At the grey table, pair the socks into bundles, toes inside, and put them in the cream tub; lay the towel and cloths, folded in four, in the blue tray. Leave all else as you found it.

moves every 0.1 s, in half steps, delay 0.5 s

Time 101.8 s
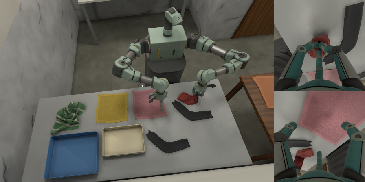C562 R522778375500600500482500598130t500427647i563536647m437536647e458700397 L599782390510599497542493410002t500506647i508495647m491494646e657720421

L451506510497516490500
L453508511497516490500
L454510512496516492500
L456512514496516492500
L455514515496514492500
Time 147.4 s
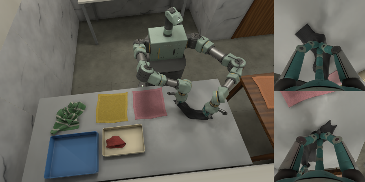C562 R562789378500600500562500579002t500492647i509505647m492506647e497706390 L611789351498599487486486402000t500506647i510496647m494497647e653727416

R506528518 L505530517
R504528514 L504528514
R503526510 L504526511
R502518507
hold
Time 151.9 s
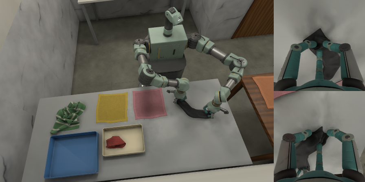C562 R563800388500600500562500579048t500468647i528516647m472516647e499711388 L619800356498599487486486402021t500520645i516491645m485491645e660732422

R493492505497464500500 L519486502504488501500
R493496505496460499500 L522490502504486501500
R493498505496458499500 L522490502504486501500
R493500505496458499500 L523490503504484501500
R495500503496458499500 L523490503504484501500
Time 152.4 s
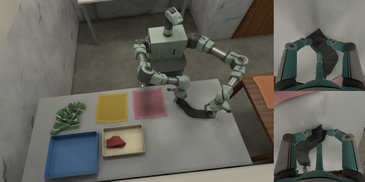C562 R562793389500600500559500580048t500468647i528516647m472516647e497706390 L621793355497599487487487402048t500532646i528484646m472484647e661729422

R496500505496458499500 L523490503504484501500
R495498503496458499500 L523492503506486502500
R493498505496458499500 L523492503506486502500
R493498505497458500500 L523490503504486501500
R493498505496458502500 L523490503504484501500
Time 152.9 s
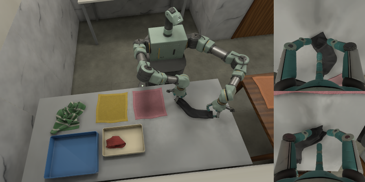C562 R561793389501600497536502593048t500468647i528516647m472516647e497705390 L626791355498599490497489401050t500533646i529484646m471484647e661728423

R493498505494458501500 L523490503504484501500
R493498505496458499500 L523490503504484501500
R495500503496458499500 L522490502504486501500
R495500503496458499500 L522490502504486501500
R495500503496458499500 L522490502504486501500
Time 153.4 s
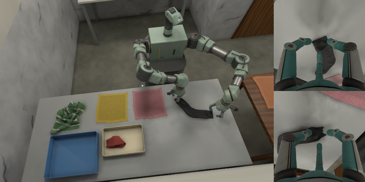C562 R561793389502600495508505600048t500468647i528516647m472516647e496704390 L630790356497600493507493400050t500533646i529484646m471484647e662728424

R493498505496458499500 L523490503504484501500
R493498505496458499500 L523490503504484501500
R493498505496458499500 L523490503506484502500
R495498503496458499500 L523490503506486502500
R495498503496458499500 L523492503503486502500
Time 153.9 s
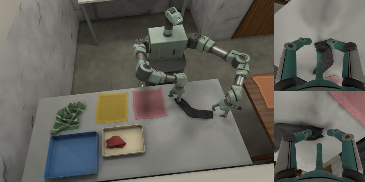C562 R560794390504600493479508597048t500468647i528516647m472516647e495704390 L635789356497600496517496402050t500533646i529484646m471484647e662727424

R493498505496458502500 L523492503504486501500
R493498505497460500500 L522492505504486501500
R496498505497470500500 L515492504
L506494502502494501500
hold
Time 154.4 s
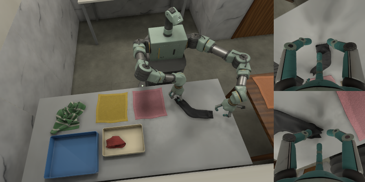C562 R559794390506599491452511587048t500468647i528516647m472516647e493703390 L640788356496600499527500404050t500533646i529484646m471484647e662726425

hold
hold
R505516504e512510497
R511532506
R512542507
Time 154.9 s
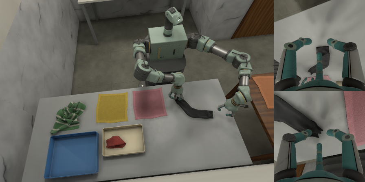C562 R559794391508599491435512575048t500468647i528516647m472516647e492703391 L644787356495600501534503406050t500533646i529484646m471484647e662726425

R511540506
R506534505
R502530504
R500522503
R499516502
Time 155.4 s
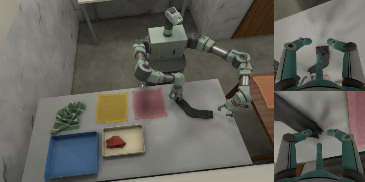C562 R560798391508599491435512575048t500468647i528516647m472516647e495705390 L644787356494600501534503406050t500533646i529484646m471484647e662726425

hold
R498504503
hold
hold
Ri500501500
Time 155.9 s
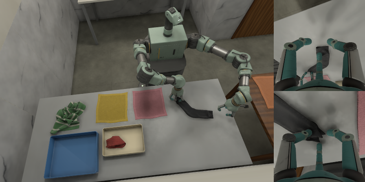C562 R561804391508599491435512575048t500468647i528516647m472516647e497709389 L644787356494600501534503406050t500533646i529484646m471484647e662726425

Rm499501500
R497502500t500504500i496499500m504498500
Rt500505500i496498500
R498502499t500505500
Rt500505500i496498500m504498500
R501502498t500505500i496498500m504498500
R501502498t500505500m504498500
R501500498t500505500i497498501m504498501
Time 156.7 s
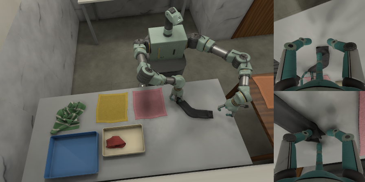C562 R561804392508599491435512575043t500471647i526515646m474514646e497709389 L644787356494600501534503406050t500533646i529484646m471484647e662726425

R500500497t500505500i497498501
R500500497t500506500i497498501m503498501
R500502497t500506500i496497500m504497500
R500502497t500506500i495497500m505497500
R500502497t500506500i495497500m505497500
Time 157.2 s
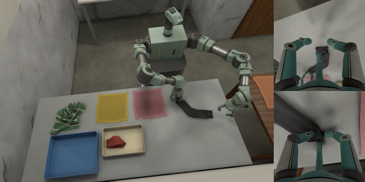C562 R562804391508599491435512575031t500478647i521512646m480512646e497709389 L644787356494600501534503406050t500533646i529484646m471484647e662726425

Rt500506500i495497500m505497500
R500502500t500506500i495497500m505496500
R500502500t500507499i495497499m505496499
R498504499t500501499i495497499m505496499
R498504499i495497500m506495499
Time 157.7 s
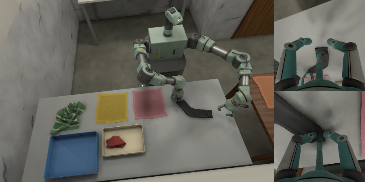C562 R562804390508599491435512575017t500485647i515509647m485510647e497709389 L644787356494600501534503406050t500533646i529484646m471484647e662726425

R498504499
Ri495497499m506495499
Ri494497499m501498499
R498504499i494497499
Ri493497499
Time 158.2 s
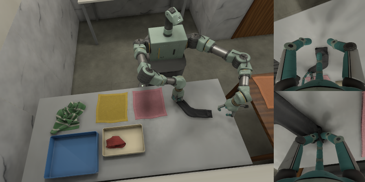C562 R563804390508599491435512575008t500489647i510505647m489508648e498710389 L644787356494600501534503406050t500533646i529484646m471484647e662726425

Rt500506497i492496495m508494495
Rt500516491i480489485m521487486
Rt500525484i471483473m531482475
Rt500527483i468481470m532481472
hold
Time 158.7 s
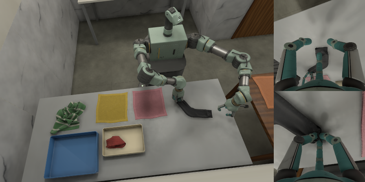C562 R563804389508599491435512575005t500487647i506503648m489507648e498710389 L644787356494600501534503406050t500533646i529484646m471484647e662726425

Rm530482473
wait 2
R497494500502500501500
R498484499503500502500
R500474497505500504500
R504466495506500505500
R505464494506500505500
R506464492506500505500
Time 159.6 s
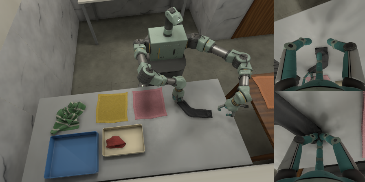C562 R563804389508599491435512575001t500489646i505504647m494505646e498710389 L644787356494600501534503406050t500533646i529484646m471484647e662726425

R507468491508500506500
R510470487508500506500
R513474487507500508500m529481474
R515474484507500508500
R516476482509500507500
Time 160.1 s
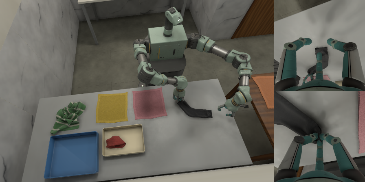C562 R564799388505600494434508575001t500489646i505504647m495505646e499707390 L644787356494600501534503406050t500533646i529484646m471484647e662726425

R519476479509500507500
R521480476509498507500
R524480473508500506500
R525482471508500506500
R528484468508500506500
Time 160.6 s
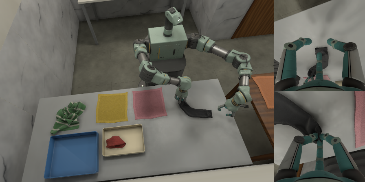C562 R566794385500600499434501575001t500489646i505504647m495505646e502706391 L644787356494600501534503406050t500533646i529484646m471484647e662726425

R523488475506500505500
R514492483505500504500
hold
hold
hold
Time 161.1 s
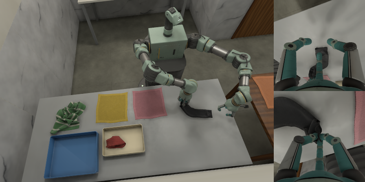C562 R571791380495600505434493575001t500489646i505504647m495505646e510707392 L644787356494600501534503406050t500533646i529484646m471484647e662726425

hold
R500498500
R509502492502500501500
R516504482505500504500
R523508475505500507500
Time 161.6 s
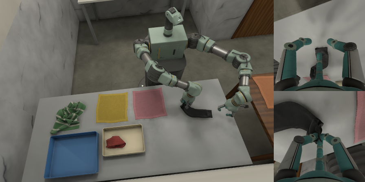C562 R573790377493599508435489575001t500489646i505504647m495505646e513708392 L644787356494600501534503406050t500533646i529484646m471484647e662726425

R522510472507500508500
R521514473507500508500
R519514476508500506500
R516516480
R514516483
R511520486
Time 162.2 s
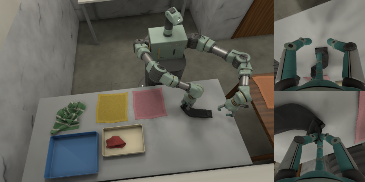C562 R576791374491599510435486575001t500489646i505504647m495505646e520712394 L644787356494600501534503406050t500533646i529484646m471484647e662726425

R510522487e529546505
R507524491
R507524495
R502518497
hold
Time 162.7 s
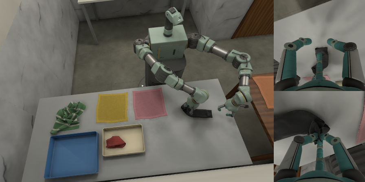C562 R580795369488598514435481574001t500489646i505504647m495505646e528719396 L644787356494600501534503406050t500533646i529484646m471484647e662726425

hold
hold
hold
hold
hold
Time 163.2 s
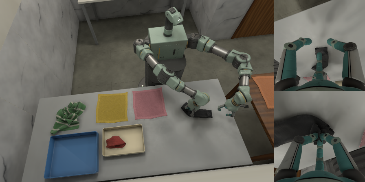C562 R582799367488598514435481574001t500489646i505504647m495505646e531725396 L644787356494600501534503406050t500533646i529484646m471484647e662726425

R496496505
hold
hold
R495498503
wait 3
Ri469481471m528482474
Rt500516489i479487481m519487483
Rt500498497i500499495m499498496
Rt500486500i516509499m484507500
Rt500484501i520511501m481509502
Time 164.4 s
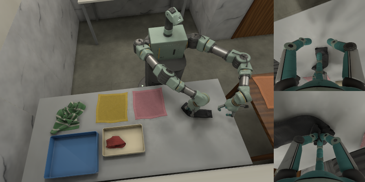C562 R582799367488598514435481574001t500489646i505504647m495505646e531724396 L644787356494600501534503406050t500533646i529484646m471484647e662726425

Rt500485502i519511502m481510503
Rt500494501i509505501m491505502
Rt500499500m498501500
Rt500502499i498499499m503498499
R496496505t500510497i488493496m513493495
Rt500517493i479488490m521488490
Rt500519492i476486487m523486487
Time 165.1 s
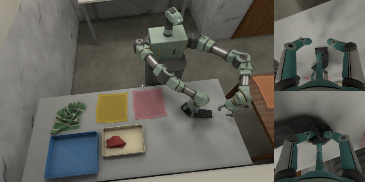C562 R582799367488598514435481574039t500472646i523514646m477514646e531724396 L644787356494600501534503406050t500533646i529484646m471484647e662726425

Rt500510496i488493494m512493494
Rt500502501i498499501m502499501
Rt500499503i501501503m499501503
R498496503t500498502i503502503m497502503
Rt500499502i503502503
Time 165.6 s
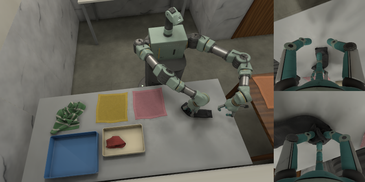C562 R582799367488598514435481574011t500484642i510506641m490506640e530724396 L644787356494600501534503406050t500533646i529484646m471484647e662726425

R498494503t500499501m498501502
Rt500499501i502501502m498501502
R498488503498500499500t500495501i505503502m495503502
R498482503497500498500t500488502i512507502m489507502
R500470500494500495500t500484502i515509502m485509502
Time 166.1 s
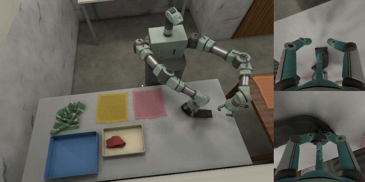C562 R582799367488598514435481574011t500485644i511506643m489506643e531724396 L644787356494600501534503406050t500533646i529484646m471484647e662726425

R500462500494500495500i513507501m487507501
R501456498492500494500t500493500
R498456499494500495500t500498500i503502500m497502500
R494460501492502494500t500491500i508505500m492505500
R489464504493506492500t500490500i509506500m491505500
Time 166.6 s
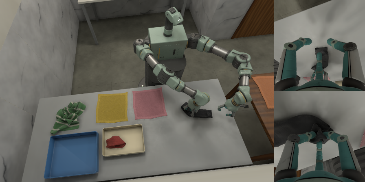C562 R582797367488598513435483574034t500474647i521512646m479512646e530722396 L644787356494600501534503406050t500533646i529484646m471484647e662726425

R480466509492508491500
R470468515491510493500
R462470519491510493500i502501500m498501500
R455470521492510494500
R449472523492510494500
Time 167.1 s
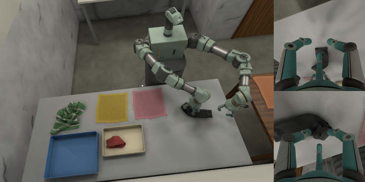C562 R582790366492599508435489575061t500461647i533519647m467519647e526716395 L644787356494600501534503406050t500533646i529484646m471484647e662726425

R446474526492508494500
R457482522494506495500
hold
hold
R495496503
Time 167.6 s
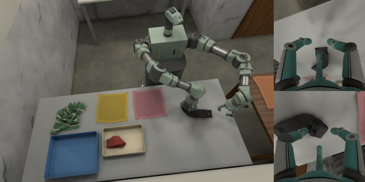C562 R576784369498600502440497580069t500457647i537522647m463521646e513708392 L644787356494600501534503406050t500533646i529484646m471484647e662726425

hold
hold
R476492499500508500500t500496500i504502500m496502500 L482500504500498500500
R454486494500514500500t500487500i511506500m489506500 L466506504500496503500
R435482492500520500500t500480500i517510500m483510500 L455510502
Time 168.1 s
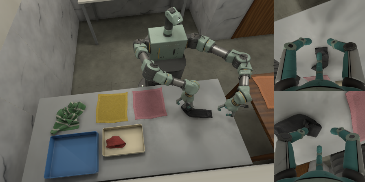C562 R571782371500600500442500582070t500457647i537522647m463521646e506704392 L644787356494600501534503406050t500533646i529484646m471484647e662726425

R428482491501522498500i514508500 L452514503502496504500
R428484491501524498500 L455514502502496504500
R428486491500524500500 L459516503501494506500
R428488491500524500500 L463516504
R427490493500524500500t500499500i502501500m498501500 L469518504499496504500
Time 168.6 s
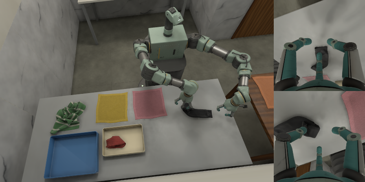C562 R566781370500600500447500585091t500446647i546527647m454526647e501703391 L640788356494600501536503407050t500533646i529484646m471484647e662727424

R427494493500524500500t500490500i509505500m491505500 L472516503500496503500
R425496492500524500500t500488500i511506500m489506500 L475518503500498503500
R426498490500524500500m491505500 L478520503
R428498491500524500500 L480520502
R428498491500524500500 L482522504499500502500
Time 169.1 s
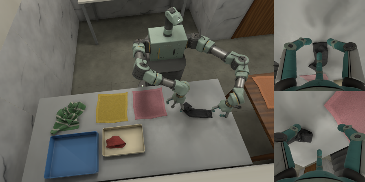C562 R552778368500600500461500592110t500437647i554532647m446531647e487700391 L633792357491600502538505408050t500533646i529484646m471484647e661730423

R427498493500524500500 L485522503
R427496493500524500500 L488524503500500503500
R429496493500524500500 L490522503
R448498495 L493516502
hold
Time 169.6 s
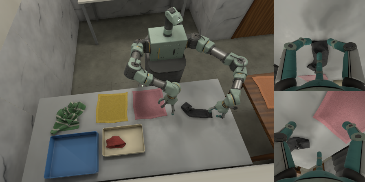C562 R538778366501600500477500597135t500425647i565537647m434538647e475699393 L629796357489599502539506408050t500533646i529484646m471484647e660733422

hold
hold
hold
hold
hold
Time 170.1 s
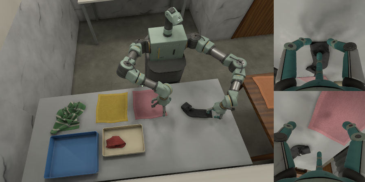C562 R526778365501600500490500600135t500425647i565538647m434538647e465699395 L627801357488599502539507408050t500533646i529484646m471484647e660735421

hold
R500498500
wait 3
L499504502
L499512502
L498518503
L498518503
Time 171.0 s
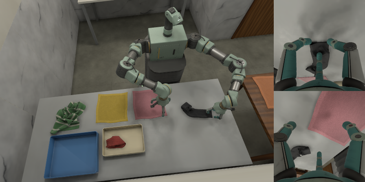C562 R526778364500600500491500600135t500425647i565538647m434538647e465699395 L627801357488599502539507408050t500533646i529484646m471484647e660735421

L498512503
hold
hold
hold
R499498502 L496504502t500497500i497502500m504502500
